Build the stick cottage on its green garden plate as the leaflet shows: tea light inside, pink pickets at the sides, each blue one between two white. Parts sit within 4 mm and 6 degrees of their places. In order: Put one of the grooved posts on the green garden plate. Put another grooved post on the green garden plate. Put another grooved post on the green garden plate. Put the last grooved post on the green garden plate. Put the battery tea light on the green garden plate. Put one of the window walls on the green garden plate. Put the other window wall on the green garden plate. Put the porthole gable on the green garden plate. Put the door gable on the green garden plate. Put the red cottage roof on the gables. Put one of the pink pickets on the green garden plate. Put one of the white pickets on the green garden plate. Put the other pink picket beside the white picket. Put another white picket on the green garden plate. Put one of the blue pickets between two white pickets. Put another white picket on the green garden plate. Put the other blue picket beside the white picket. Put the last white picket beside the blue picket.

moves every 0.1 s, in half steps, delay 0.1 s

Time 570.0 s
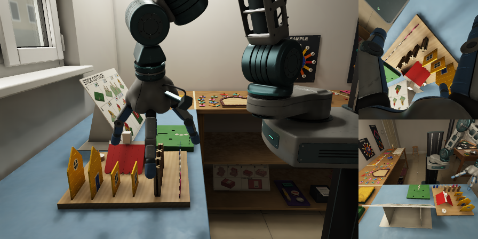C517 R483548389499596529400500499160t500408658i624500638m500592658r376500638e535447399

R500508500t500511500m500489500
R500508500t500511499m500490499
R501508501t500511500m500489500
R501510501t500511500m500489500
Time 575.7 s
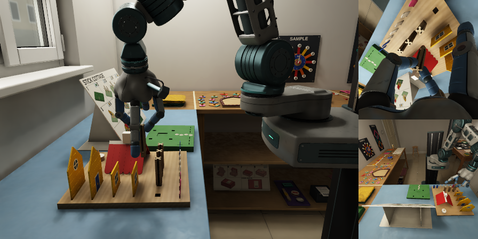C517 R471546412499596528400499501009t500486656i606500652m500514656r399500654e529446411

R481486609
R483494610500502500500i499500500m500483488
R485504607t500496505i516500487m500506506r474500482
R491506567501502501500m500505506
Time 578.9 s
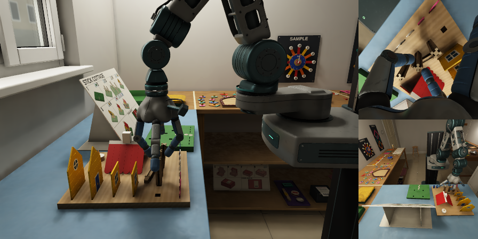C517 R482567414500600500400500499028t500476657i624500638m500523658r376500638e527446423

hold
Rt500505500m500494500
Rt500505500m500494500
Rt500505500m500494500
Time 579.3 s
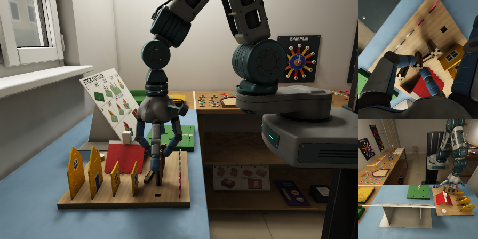C517 R482567414500600500400500499017t500482657i624500638m500518658r376500638e527446423

Rt500505500m500494500
Rt500503498i499500501m500493496
Rt500510494i495500505m500482489r505500504
Rt500517489i493500506m500473481r507500506
Rt500519488m500472480
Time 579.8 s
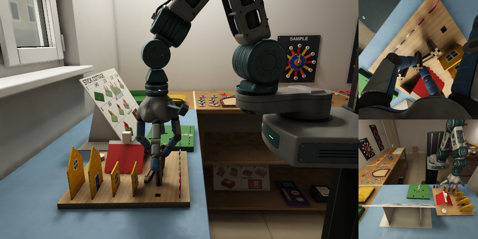C517 R482567414500600500400500499012t500484658i624500638m500515658r376500638e527446423

R500498500i493500505m500472481r507500505
R500486500t500518490i493500505r507500505
R500472500i493500505r507500505
R495454506i493500505r507500505
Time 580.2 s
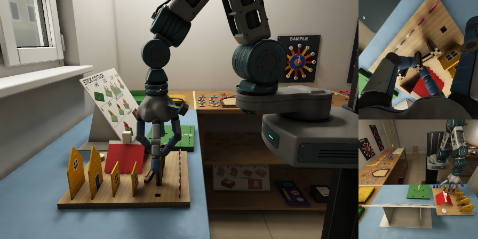C517 R482566414500600500400500499009t500485656i615500645m500513657r385500646e528446423

R485440514i493500505r507500505
R469434532499500501500i493500504r507500504
R459434549i493500504r507500504
R462440570500502500500i494500503r506500503
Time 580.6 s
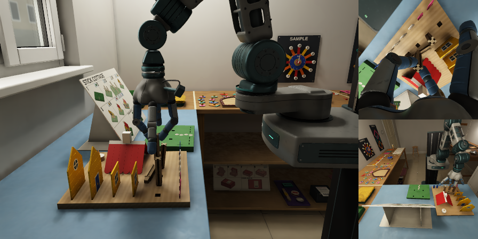C517 R480556416500600500400500499009t500485656i608500650m500513657r392500651e535443426

R470450585i494500503r507500503
R476470596500502500500
R476492602500504500500i496500502r504500502
R474510602
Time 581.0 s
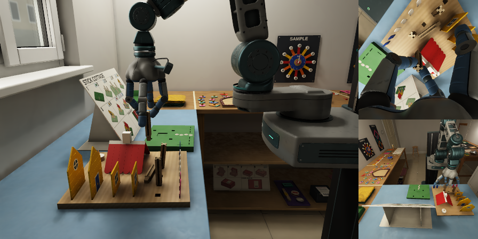C517 R473544432499600499400499500009t500485656i601500654m500513657r400500654e536443434

R475520601501502501500
R481526600
R485526602501502501500
R489526603501504501500
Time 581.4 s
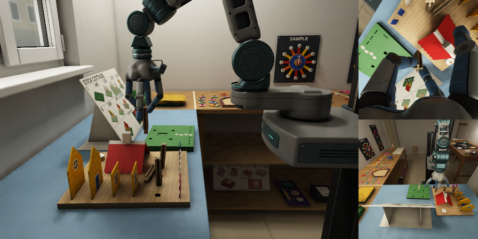C517 R468547456499600499400499502009t500485656i598500656m500513657r403500656e529445445

R493528601
R499528601501502501500
R500526602501502501500
R503526602
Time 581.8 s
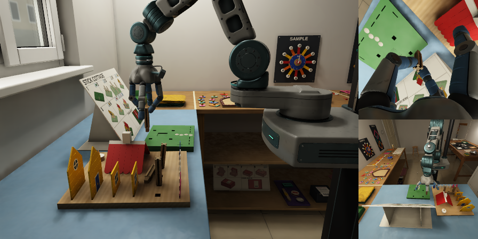C517 R466552476499600500400499504009t500485656i598500656m500513657r403500656e523448457

R507526600500502503500
R509526596500504503500
R509524586
R507520562
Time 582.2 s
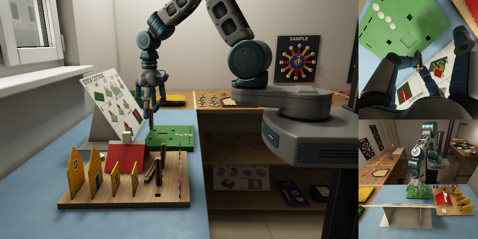C517 R468559500498600500400498506009t500485656i598500656m500513657r403500656e520452470

R504514538
R501506517
hold
hold
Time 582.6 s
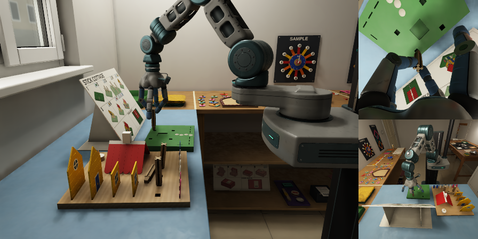C517 R469562509497600500400497506009t500485656i598500656m500513657r403500656e519455477

hold
hold
hold
R501500499501500499500
R503504500500500497500
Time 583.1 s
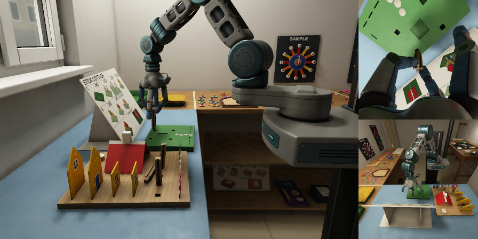C517 R469562509497600500400497506009t500485656i598500656m500513657r403500656e519455476

R503508500
R501510501
R500510500
R500510500
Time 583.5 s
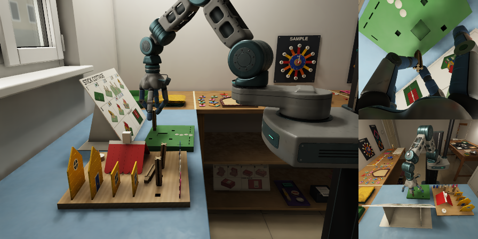C517 R469563510499600500400499506009t500485656i598500656m500513657r403500656e519456477

R500512500
R500512500
R500512500
R500510500
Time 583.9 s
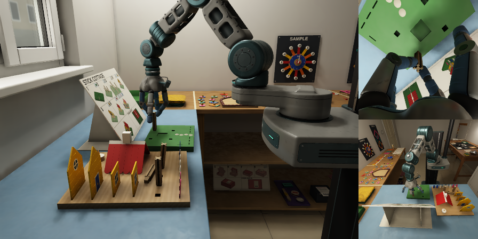C517 R469566510499600500400499506009t500485656i598500656m500513657r403500656e518457477

R500508500
hold
R500500500
hold
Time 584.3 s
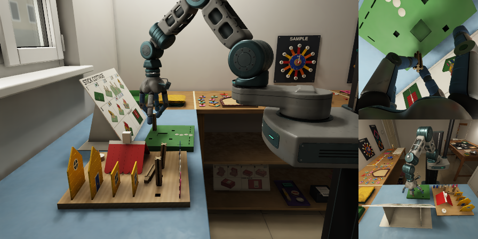C517 R469567509498600500400498506009t500485656i598500656m500513657r403500656e517457478

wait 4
Rt500514492m500477485
Rt500505497m500491495
Rt500499500m500501500
Rt500497500m500503500
Rt500495500m500505500
Rt500494501i512500494m500507500r488500493
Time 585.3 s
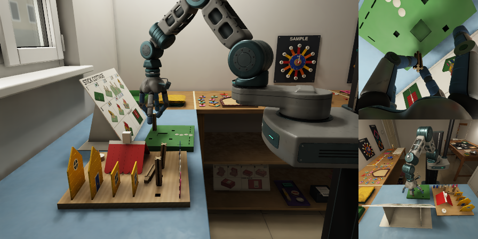C517 R469567509499600500400499506013t500483656i598500656m500516657r403500656e517457478

Ri515500491r482500490
Rt500498501i515500491r480500488
R500498500i511500492m500501500r484500489
R499486501i512500491
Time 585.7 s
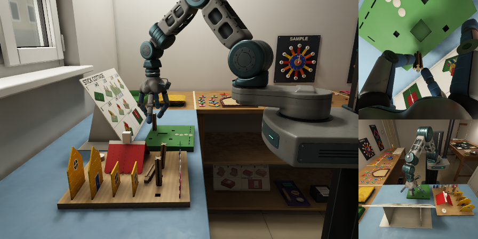C517 R469567509499600500400499506025t500478657i611500649m500522657r387500647e517457478

R500472500i510500492r494500494
R502456486501500499500r496500496
R505446467503500500500t500499500m500501500
R508448437506498500500i502500498
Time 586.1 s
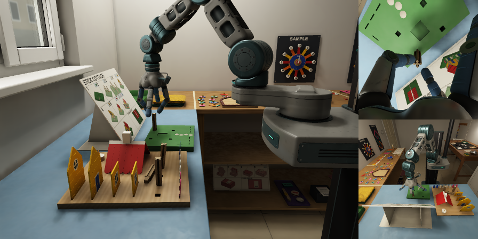C517 R469560508499600501400499506025t500478658i623500639m500522657r377500639e519455476

R512458414507498498500
R512476399507498498500m500501500
R513490394507498498500
R515500393507498498500
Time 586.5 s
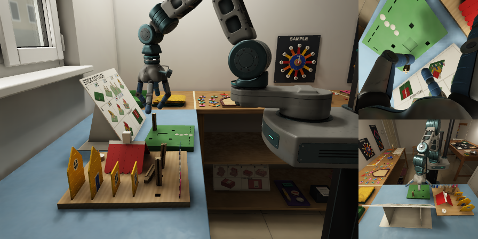C517 R472552489499600506400498505027t500477658i624500638m500523657r376500639e526448461

R515506390508498499500
R513508392508500499500
R513508392508498497500
R515508393508498497500
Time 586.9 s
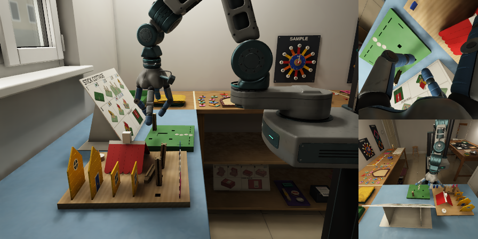C517 R474554466499599512400499504027t500477658i624500638m500523657r376500639e530445446

R515508393508498499500
R515506393507498501500
R512504393507498498500
R512504393507498498500
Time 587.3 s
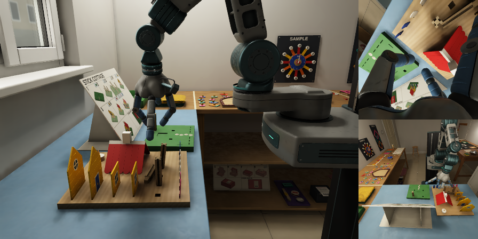C517 R477555443499598518400499502027t500477658i624500638m500523657r376500639e532444432

R512506393506498500500
R515510393506498500500
R515514396508498499500
R515520398510498498500
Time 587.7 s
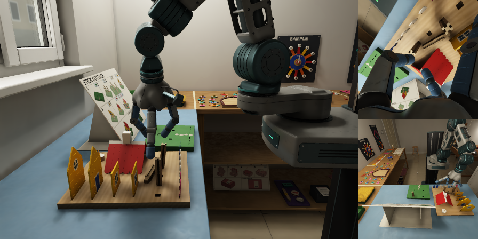C517 R480557420500597523400499501027t500477658i624500638m500523657r376500639e532445419

R513520407508498499500
R510516431506498500500
R506510457503498500500
R503506479
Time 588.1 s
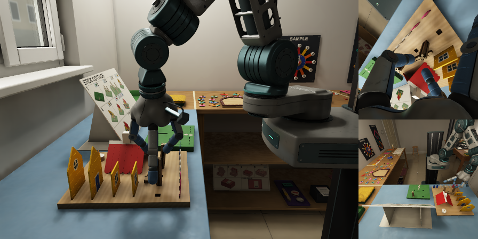C517 R482560403500596529400500500027t500477658i624500638m500523657r376500639e529448405

hold
hold
hold
R500512503
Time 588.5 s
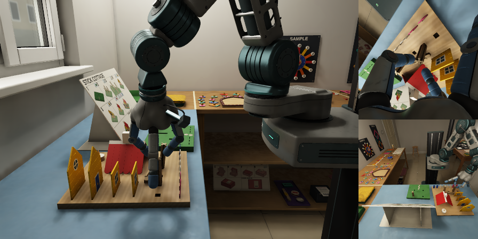C517 R482561401500596529400500499027t500477658i624500638m500523657r376500639e529448402

R501524501
R500530500
R500526500
R500516500
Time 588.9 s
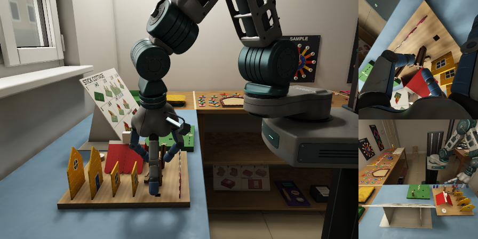C517 R482566401500596529400500499027t500477658i624500638m500523657r376500639e526450401

hold
hold
Rt500505500m500495500
hold
Rt500505500m500495500
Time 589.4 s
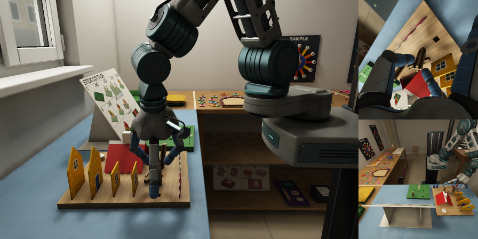C517 R483567401500596529400500499027t500477658i624500638m500523657r376500639e525451401

Rt500505500m500495500
Rt500505500m500495500
Rt500505500m500495500
Rt500501499m500498499
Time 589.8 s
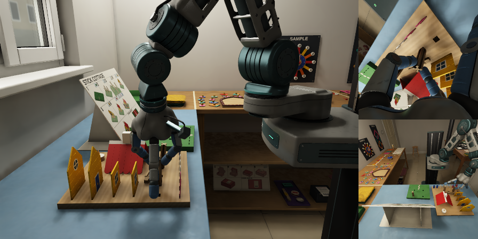C517 R483567401500596529400500499015t500484658i624500638m500517658r376500639e525451401

Rt500508495i498500501m500487493r501500501
Rt500515491i495500504m500477486r504500504
Rt500519488i493500506m500471480r507500506
R500498500t500518489i493500505m500472481r507500506
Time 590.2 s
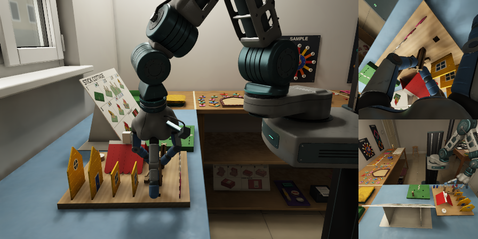C517 R482567401500596529400500499010t500486657i622500640m500515657r377500639e525451401

R500486500i493500505r507500506
R500470503t500517490i493500505r507500505
R507454522i493500505r506500505
R514446547i493500505r505500504
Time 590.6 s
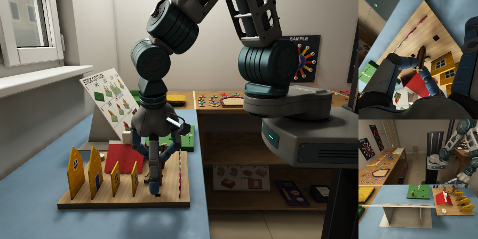C517 R482564401500596529400500499009t500487656i614500646m500515657r386500646e527449402

R523450574500502500500i493500505r506500504
R527462593i493500504r502500502
R520474604501504499500i492500504
R512482607i493500504r501500500
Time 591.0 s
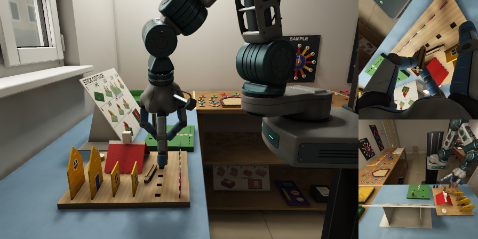C517 R487554415500596529400500500009t500487656i606500652m500515657r392500651e537444413

R494490607501504499500i494500503r499500500
R478496606
R467504604501504501500r503500502
R464510601r501500500
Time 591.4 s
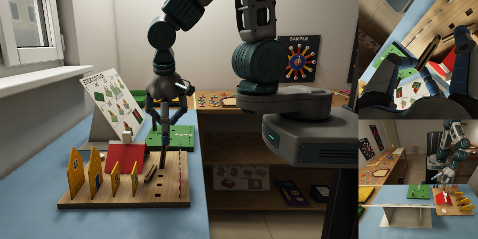C517 R487551438501596529400500502009t500487656i599500655m500515657r391500650e539442425

R462516600501504501500
R461520599r501500500
R458522596500502503500r505500503
R457524593500502503500r507500504
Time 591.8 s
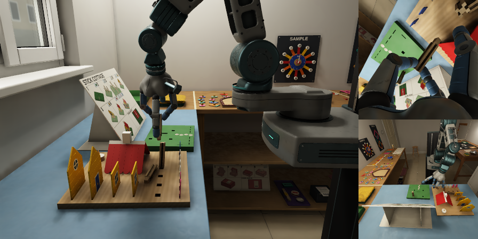C517 R479555460501596529400500505009t500487656i598500656m500515657r393500651e530444435

R459526589500502503500
R461526580501502501500
R470520559501502501500
R481514534
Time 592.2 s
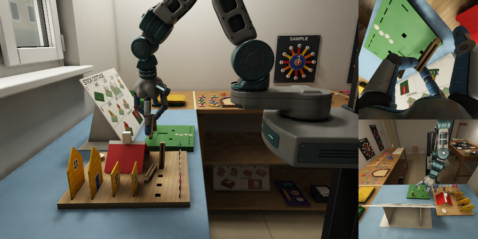C517 R470560479501596529400499506009t500487656i598500656m500515657r399500655e519449446

R492506515t500515492i499500500m500475484r502500501
Rt500509496i498500501m500483491
R500500500500500503500t500506497m500487493
Rt500507497i500500501
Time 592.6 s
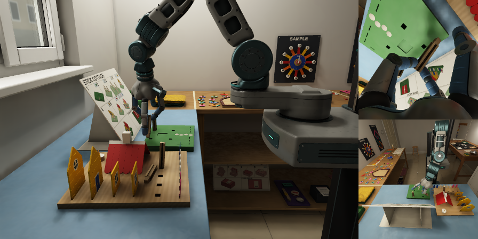C517 R468562484501596529400499507009t500486656i597500656m500515657r400500655e516451449

Ri501500500r501500500
R501500501
R505496512
R512494529
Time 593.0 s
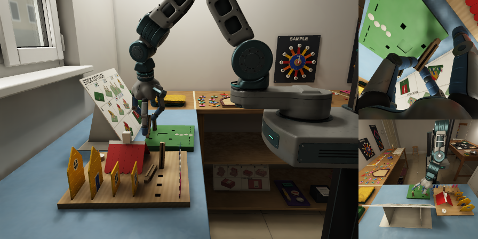C517 R468562484500596529400498507010t500486657i597500656m500515657r402500656e517450449

R523490555
R532486579
R538484595
R542486601t500510495m500484491r501500500
